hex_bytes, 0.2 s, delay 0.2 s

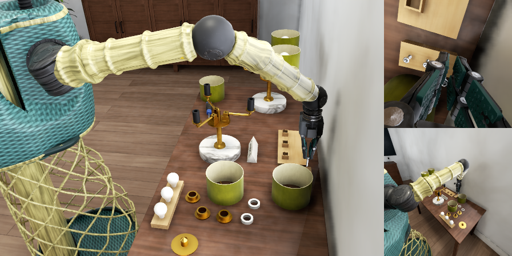R 379 834 1097, 1 100 -1, 98 -1 -21, 10. Base. Camera 937, -4 53 84, 100 7 0

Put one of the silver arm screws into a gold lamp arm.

7FB8057F1800800800FF0800800800
